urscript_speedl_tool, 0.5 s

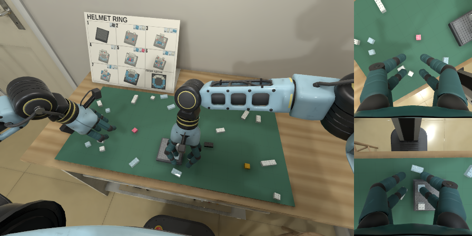R 17 492 203, -8 93 -36, -98 -1 19, 27, tips 19 -22 131, 19 22 131, -19 22 131, -19 -22 131. L -235 443 287, 25 93 28, 74 0 -67, 27, tips 19 22 131, 19 -21 131, -19 -21 131, -19 21 131. Base. Head 10 53. Camera 1352, 0 80 59, 100 0 0

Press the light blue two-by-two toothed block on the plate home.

speedl(in_tool([-0.009, 0.001, 0.030, 0.01, 0.00, 0.01]), a=5) # right
rq_move(192) # right
set_thumb([0.000, 0.000, 0.000]) # right
set_index([0.000, 0.000, 0.000]) # right
set_middle([0.000, 0.000, 0.000]) # right
set_ring([0.000, 0.000, 0.000]) # right
speedl(in_tool([-0.001, 0.000, -0.001, 0.00, 0.00, 0.00]), a=5) # left
rq_move(193) # left
set_thumb([0.000, 0.000, 0.000]) # left
set_index([0.000, 0.000, 0.000]) # left
set_middle([0.000, 0.000, 0.000]) # left
set_ring([0.000, 0.000, 0.000]) # left
set_base([0.000, 0.000, 0.000])
set_head([0.00, 0.00])
